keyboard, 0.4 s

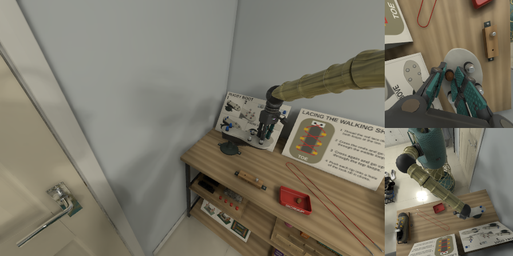R 389 495 659, 1 100 0, -93 1 -35, 22. Camera 671, 0 56 83, 100 0 0

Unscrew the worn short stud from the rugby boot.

> a1 i1 e51
